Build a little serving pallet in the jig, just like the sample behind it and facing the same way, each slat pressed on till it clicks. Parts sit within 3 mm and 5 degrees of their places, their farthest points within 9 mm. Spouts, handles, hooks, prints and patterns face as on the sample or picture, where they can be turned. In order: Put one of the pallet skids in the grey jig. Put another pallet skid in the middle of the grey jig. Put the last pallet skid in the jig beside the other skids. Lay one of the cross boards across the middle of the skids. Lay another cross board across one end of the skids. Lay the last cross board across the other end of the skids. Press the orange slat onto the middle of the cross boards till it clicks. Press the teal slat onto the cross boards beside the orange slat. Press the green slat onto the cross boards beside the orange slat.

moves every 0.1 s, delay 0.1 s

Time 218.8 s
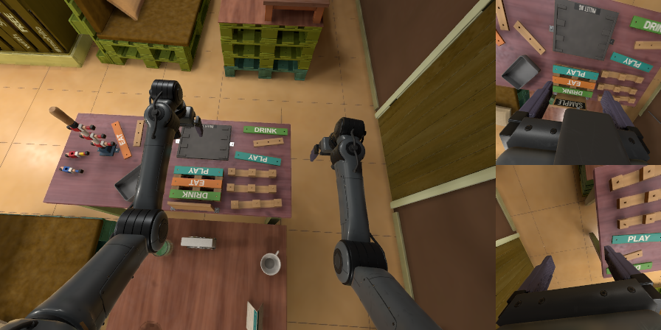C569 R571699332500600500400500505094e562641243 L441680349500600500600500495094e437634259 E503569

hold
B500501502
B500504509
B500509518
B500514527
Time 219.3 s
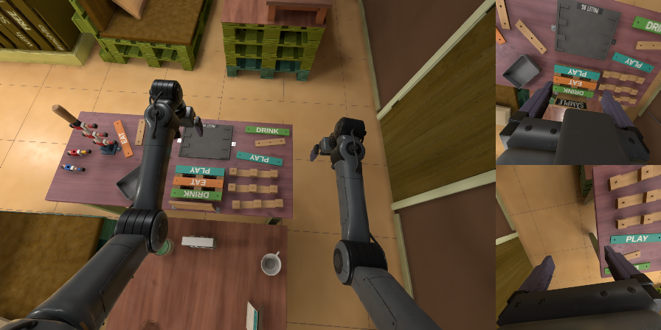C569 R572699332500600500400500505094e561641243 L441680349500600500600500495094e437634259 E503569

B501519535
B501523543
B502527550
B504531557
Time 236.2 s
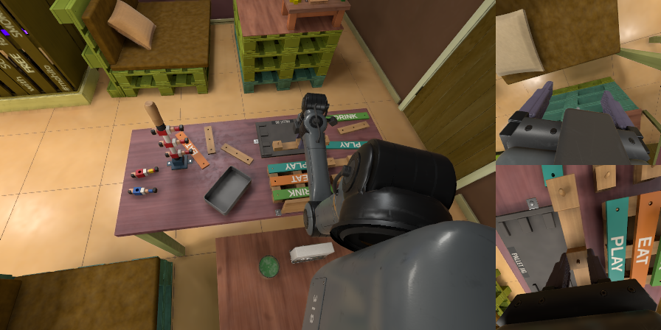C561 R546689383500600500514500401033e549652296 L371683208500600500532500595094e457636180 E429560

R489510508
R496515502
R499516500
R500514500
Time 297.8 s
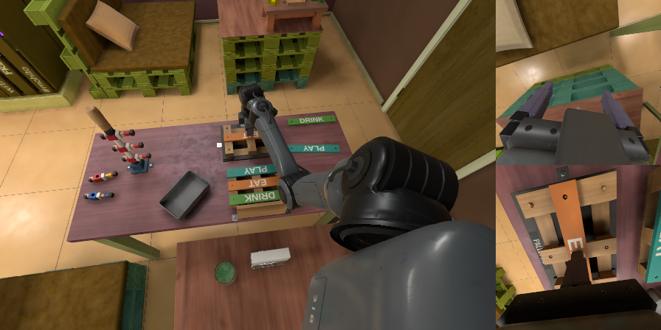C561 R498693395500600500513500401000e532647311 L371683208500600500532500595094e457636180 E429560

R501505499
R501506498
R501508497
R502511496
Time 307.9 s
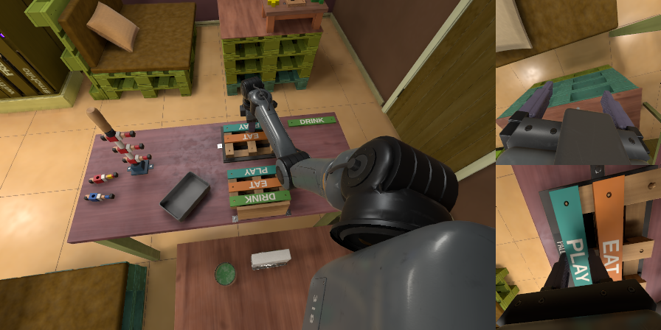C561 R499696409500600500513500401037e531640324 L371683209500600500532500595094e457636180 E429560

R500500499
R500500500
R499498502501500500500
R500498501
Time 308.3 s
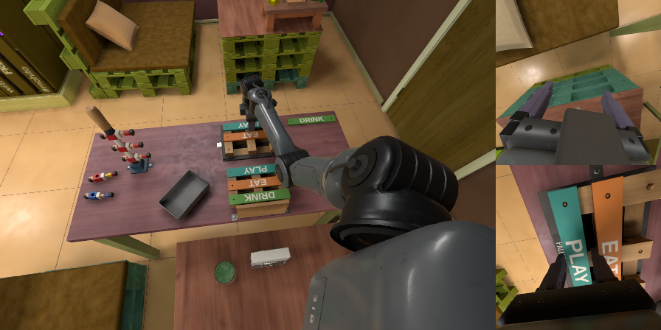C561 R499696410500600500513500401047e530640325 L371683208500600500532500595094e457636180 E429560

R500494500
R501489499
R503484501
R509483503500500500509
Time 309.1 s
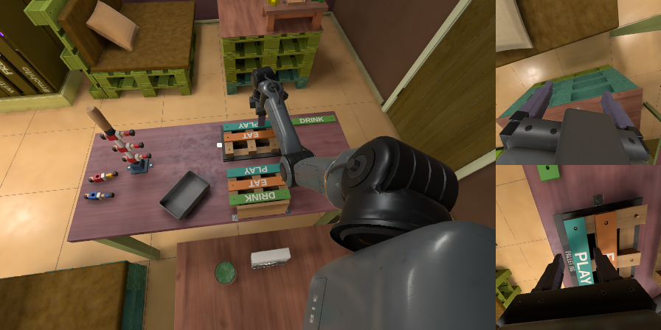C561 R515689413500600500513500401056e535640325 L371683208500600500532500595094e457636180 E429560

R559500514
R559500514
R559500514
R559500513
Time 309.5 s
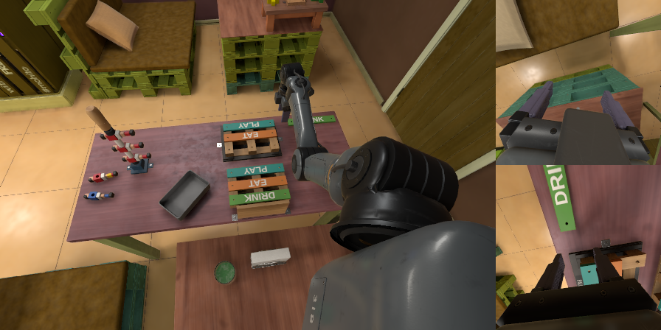C561 R541689420500600500512500401056e544638330 L371683208500600500532500595094e457636180 E429560

R559500513
R557500513
R551501512
R542503510500501499500
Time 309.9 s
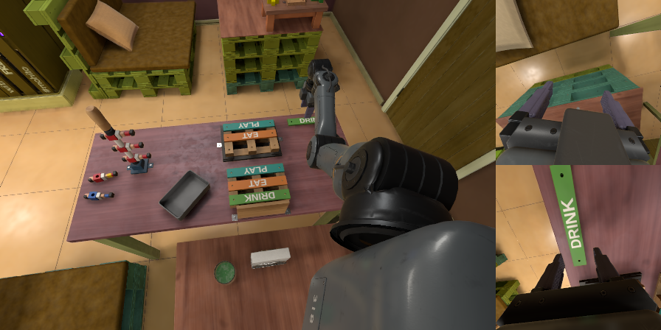C561 R566689426499600500512500401056e555632336 L371683208500600500532500595094e457636180 E429560

R527507506
R513511503
R504513501
R501512500e498500500
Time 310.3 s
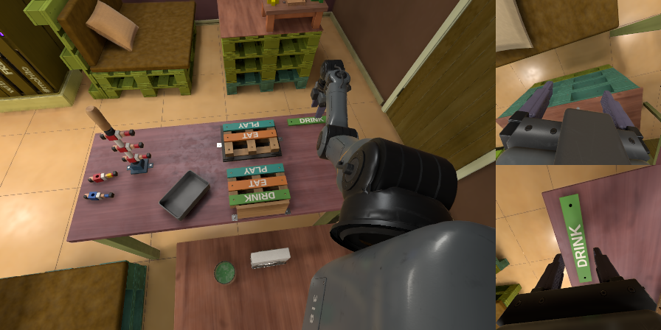C561 R574693427500600500512500401056e559629339 L371683208500600500532500595094e457636180 E429560

R500508500
R499505500
hold
hold
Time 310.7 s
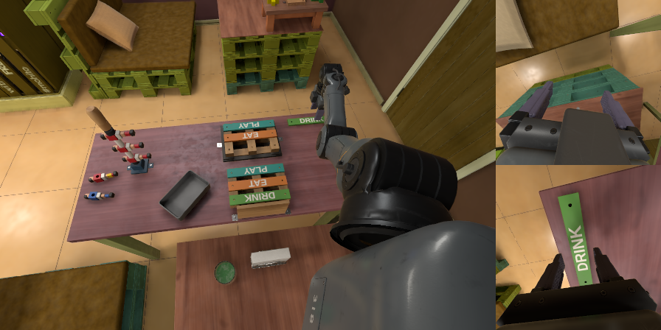C561 R574696428500600500511500401056e559629339 L371683208500600500532500595094e457636180 E429560

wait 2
R500502499
R501505499
R501512500
R500518500
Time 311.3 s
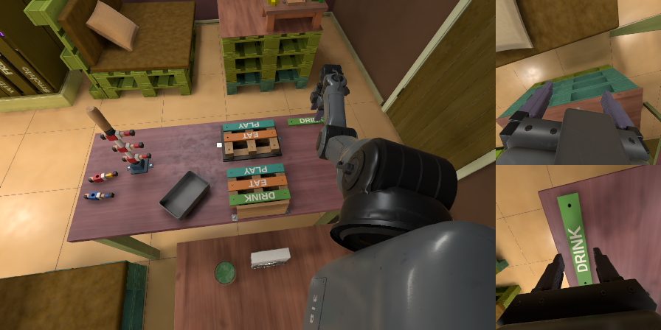C561 R574698427500600500511500401056e559628339 L371683208500600500532500595094e457636180 E429560

R500521500
R500520500500500500460
R500513501500500500460
R500507501500500500460
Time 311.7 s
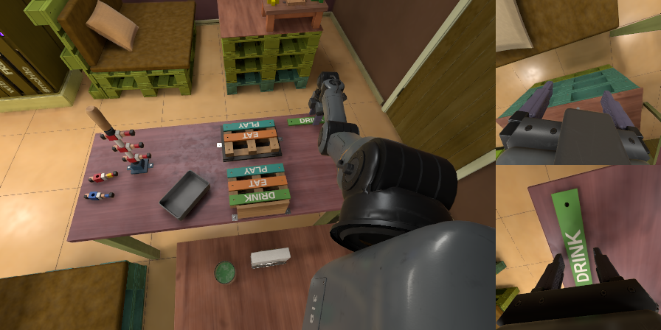C561 R574706427500600500511500401056e560626342 L371683208500600500532500595094e457636180 E429560

hold
hold
R500500499500500500469
hold
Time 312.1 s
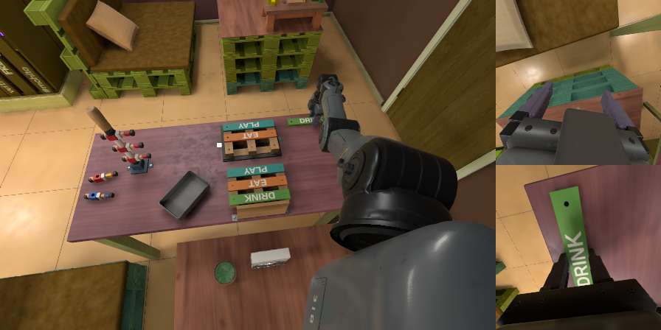C561 R574707427500600500511500401037e560625342 L371683208500600500532500595094e457636180 E429560

hold
hold
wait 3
Re506498501
Re511494503
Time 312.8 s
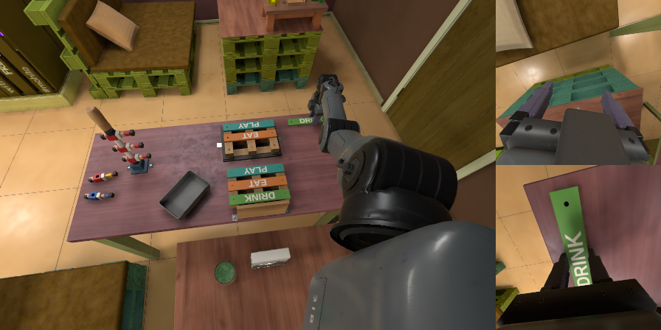C561 R574707427500600500511500401037e561625342 L371683208500600500532500595094e457636180 E429560

Re511491505
R500500500e510488507
Re509486509
Re508483510
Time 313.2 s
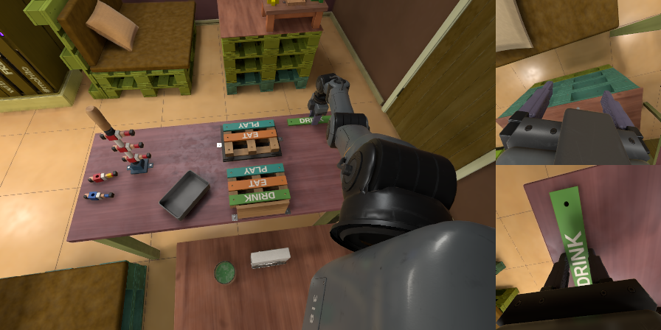C561 R574707427500600500511500401037e565620345 L371683208500600500532500595094e457636180 E429560

Re506481512
R500496500e505487508
R500491500e504497501
R499478500500500501500e507503495
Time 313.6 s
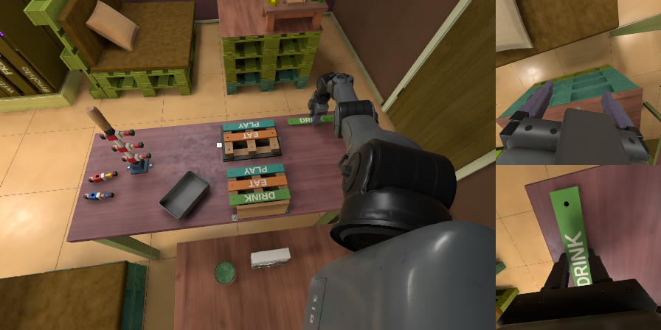C561 R574705427501600500511500401037e567615348 L371683208500600500532500595094e457636180 E429560

R499464499
R498462499500504500500
R496469498500509500500
R491482494499516500500
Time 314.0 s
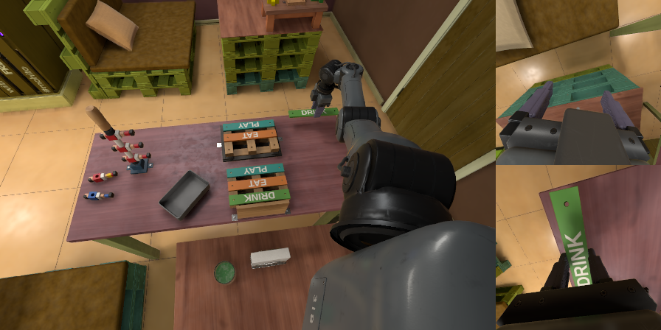C561 R573690427500600500505500400037e569618345 L371683208500600500532500595094e457636180 E429560

R487493492499523500500
R485499490500528500500
R485500490500530500500
R484500490500532500500
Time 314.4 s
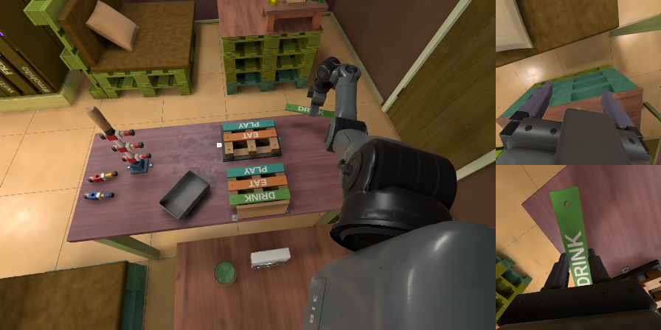C561 R567689423500600500465500406037e562627340 L371683208500600500532500595094e457636180 E429560

R484500491500533500500
R484500491500534500500
R484500491500535500500
R485500491500535500500
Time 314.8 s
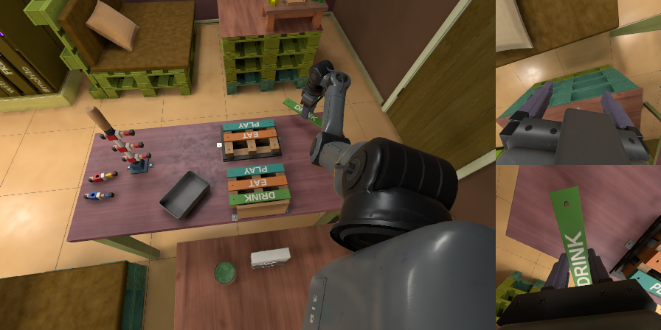C561 R560688419500600500422500437037e553635333 L371683208500600500532500595094e457636180 E429560

R485501491500535500500
R484501490500535500500
R484500490500535500500
R484500491500534500500
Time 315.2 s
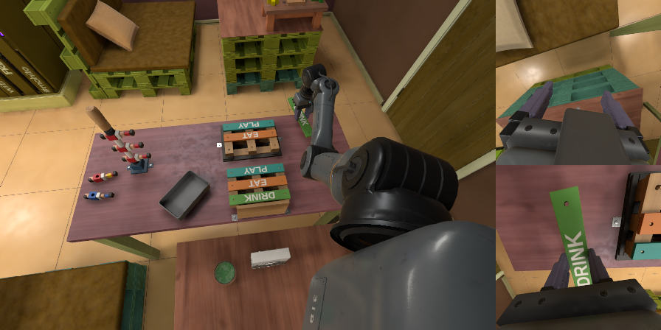C561 R553688414500600500401500486037e547640327 L371683208500600500532500595094e457636180 E429560

R484500491500534501500
R485500491500534501500
R485500491500533500500
R484500490500531500500
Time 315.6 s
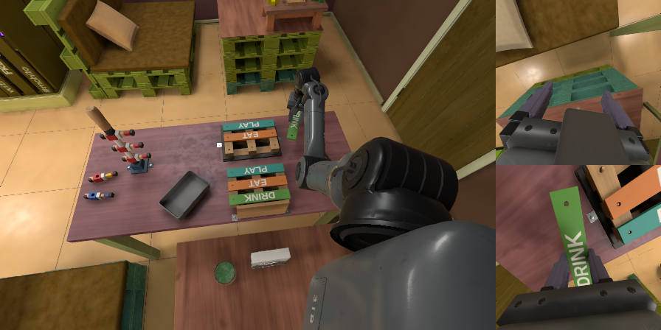C561 R546688410500600500407500538037e544644321 L371683208500600500532500595094e457636180 E429560

R484500490500530500500
R485500491500530500500
R485500491500528500500
R485500491500526500500
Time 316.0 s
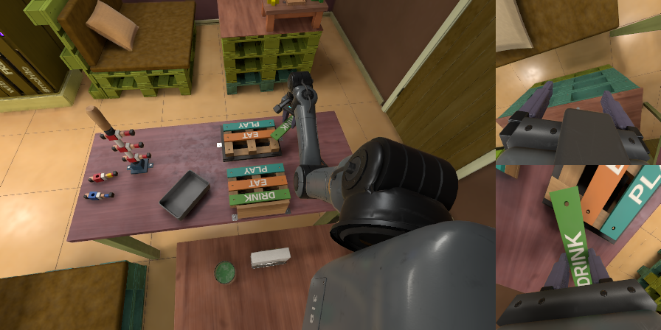C561 R539688406500600500434500575037e543646316 L371683208500600500532500595094e457636180 E429560

R484500491500524500500
R484500490500522500500
R485500491500521500500
R485501490500518500500
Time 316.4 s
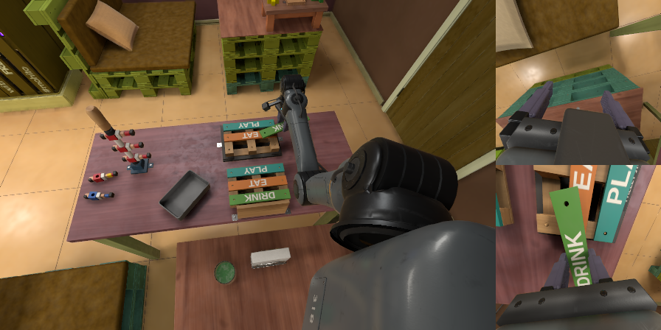C561 R532688401500600500464500593037e543647313 L371683208500600500532500595094e457636180 E429560

R484500490500515500500
R484500491499512501500
R484500491500510501500
R484500491500507500500
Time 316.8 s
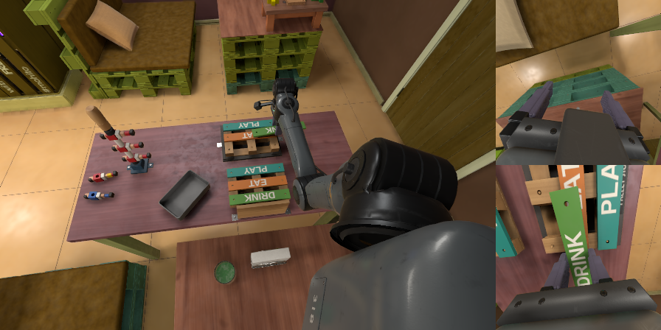C561 R525688397500600500483500599037e543649310 L371683208500600500532500595094e457636180 E429560

R485500490500504500500
R485500491500502500500
R484500491
R484500491
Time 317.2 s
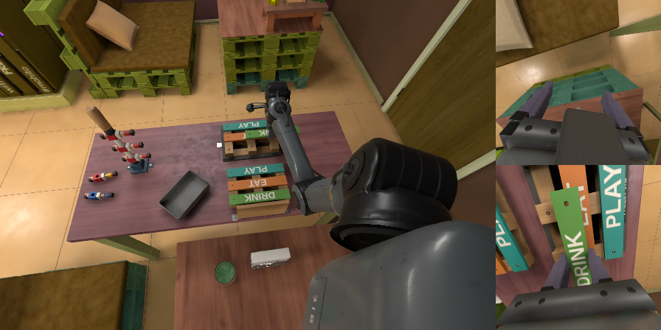C561 R518689393500600500487500599037e542649307 L371683208500600500532500595094e457636180 E429560

R484500490
R484500490
R485500491
R485500491
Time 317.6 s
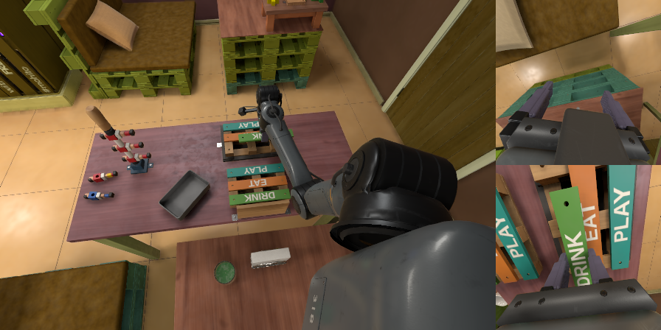C561 R511689389500600500487500599037e542650305 L371683208500600500532500595094e457636180 E429560

R484499491
R484500490
R484500490
R485500491
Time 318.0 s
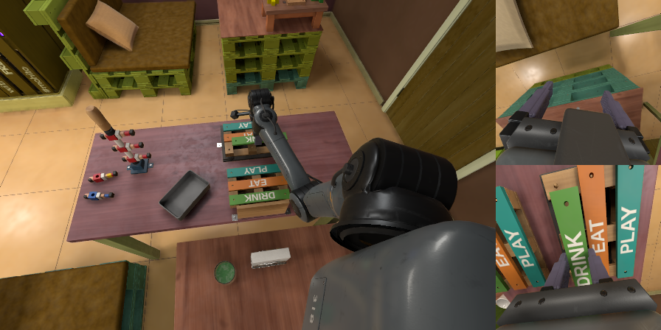C561 R504689384500600500487500599037e541650304 L371683208500600500532500595094e457636180 E429560

R486500492
R488500493
R491500495
R495501498
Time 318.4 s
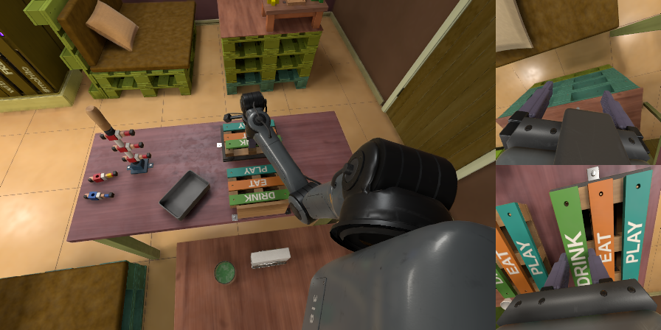C561 R499689381500600500487500599037e540651303 L371683208500600500532500595094e457636180 E429560

R499503499
R500507500
R500510500
R500508500
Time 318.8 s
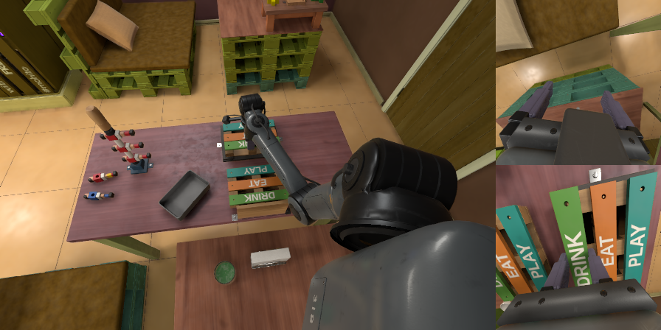C561 R499691381500600500487500599037e540651302 L371683208500600500532500595094e457636180 E429560

R500505500
hold
hold
R500500500
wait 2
R500502500
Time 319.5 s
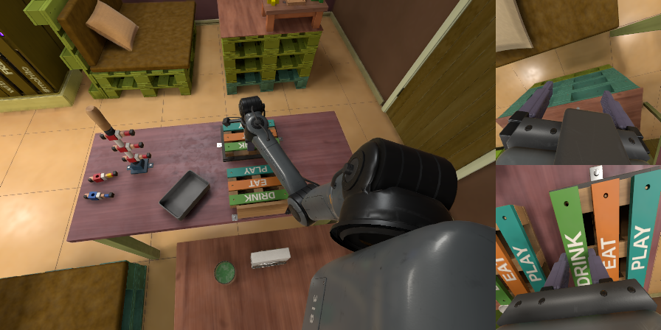C561 R499693381500600500487500599037e540651302 L371683208500600500532500595094e457636180 E429560

R500504500
R500504500
R500505500
R500505499
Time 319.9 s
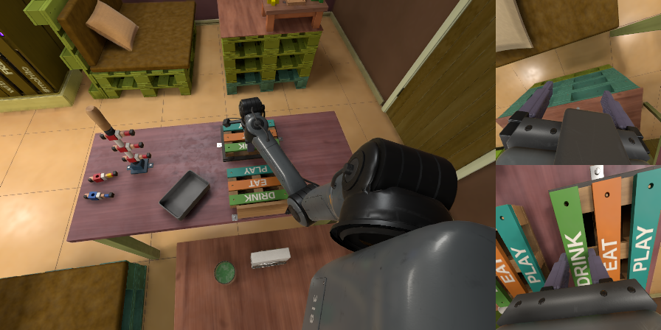C561 R499695381500600500487500599037e540651301 L371683208500600500532500595094e457636180 E429560

R500505499
R500504499
hold
hold
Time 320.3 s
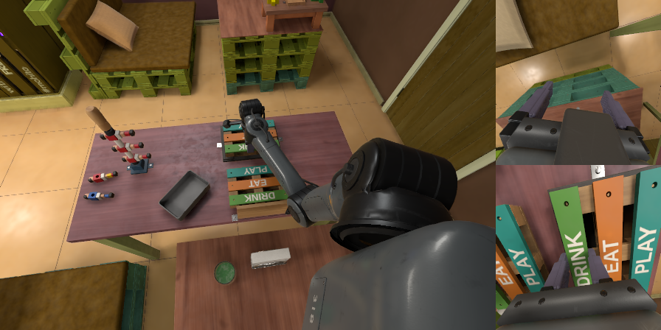C561 R499696381500600500487500599037e539651301 L371683208500600500532500595094e457636180 E429560

R501505498
R502508497
R502511496
R502512495
R503514494
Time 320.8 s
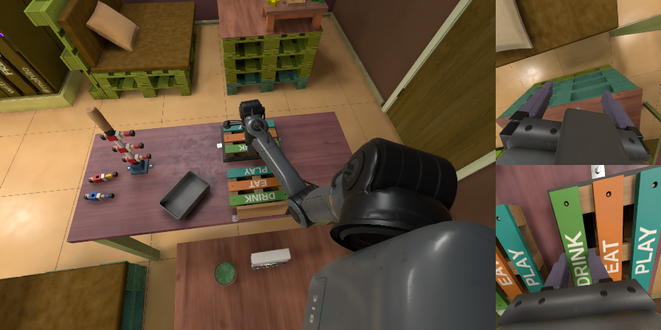C561 R499696380500600500487500599037e540651300 L371683209500600500532500595094e457636180 E429560

R503516493
hold
hold
hold
R502508496500500500510
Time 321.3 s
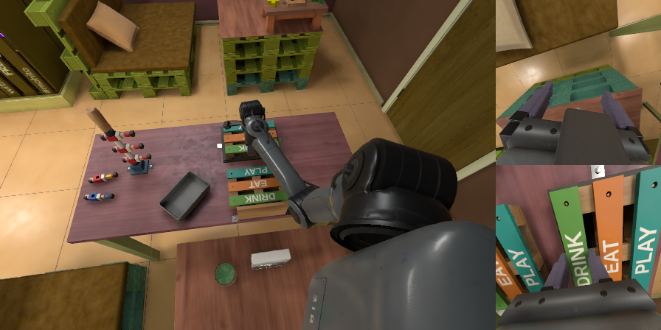C561 R499696380500600500487500599037e540651300 L371683209500600500532500595094e457636180 E429560

R501502499
R500500500
hold
hold
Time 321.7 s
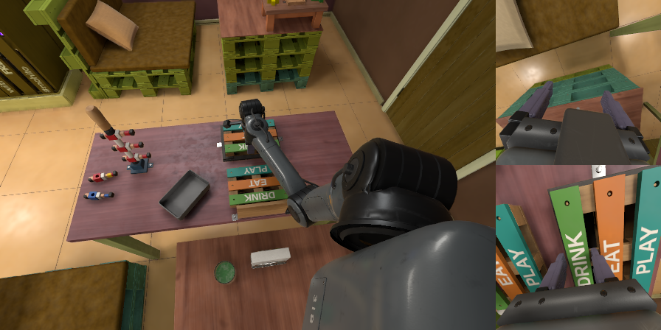C561 R499696381500600500487500599047e539651301 L371683208500600500532500595094e457636180 E429560

R500499500
R500495500
R501490500
R503484501e500499501
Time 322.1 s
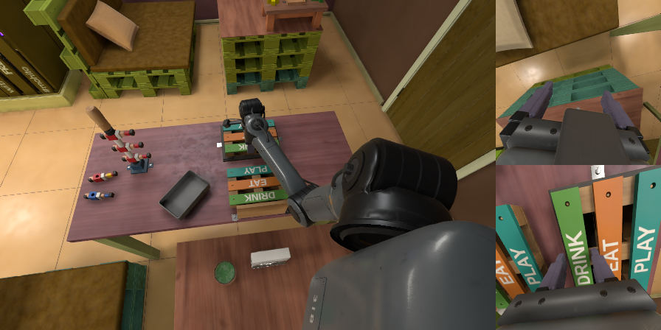C561 R499694381500600500487500599047e540651302 L371683208500600500532500595094e457636180 E429560

R506482502500502500533
R517487505500505500500
R530494509500508500500
R542497512499511500500
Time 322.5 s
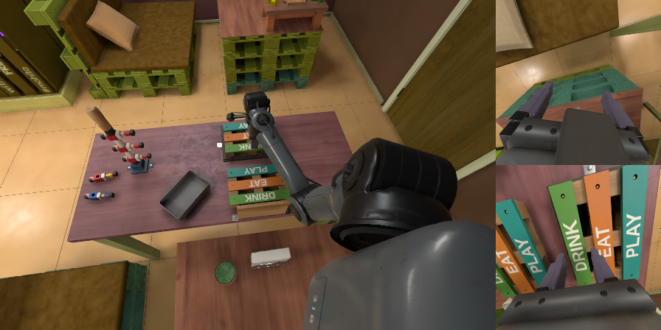C561 R506688383500600500494500600054e542651302 L371683208500600500532500595094e457636180 E429560

R548497515500513500500
R544496514500512499500
R536497511500510499500
R523499507500506500500
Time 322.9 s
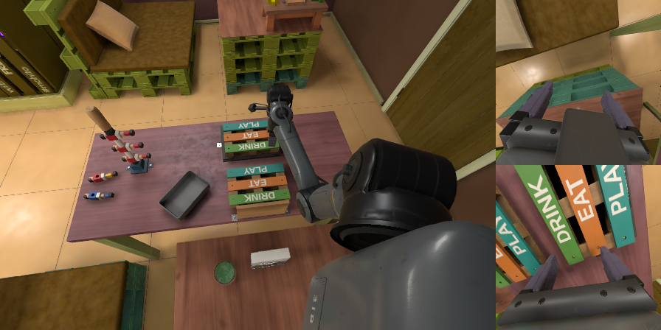C561 R525687389500600500512500599080e547651304 L371683208500600500532500595094e457636180 E429560

R511500503500503500500
hold
hold
R500500500
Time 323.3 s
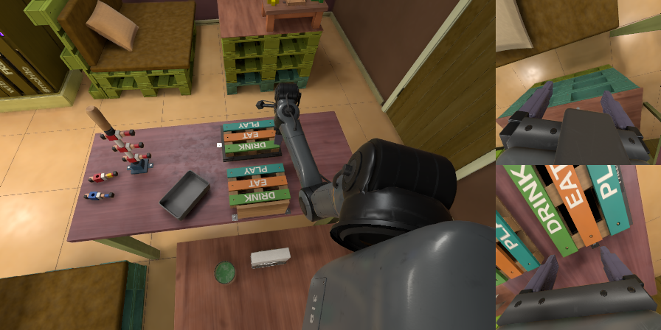C561 R528686390500600500515500599080e547650304 L371683208500600500532500595094e457636180 E429560

hold
hold
hold
hold
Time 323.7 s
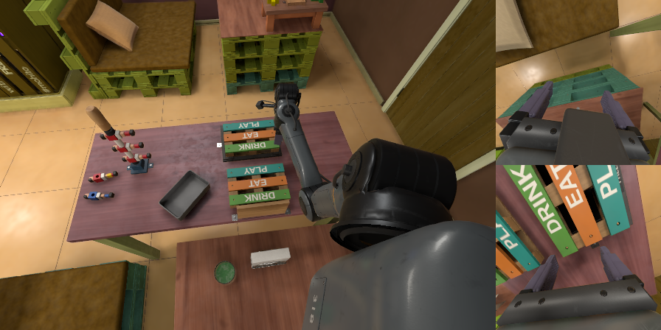C561 R528686390500600500515500599080e547650304 L371683208500600500532500595094e457636180 E429560

hold
hold
hold
hold
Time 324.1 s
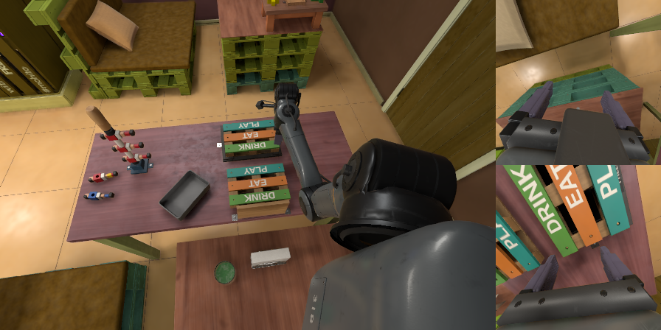C561 R528686390500600500515500599080e547650304 L371683208500600500532500595094e457636180 E429560

done
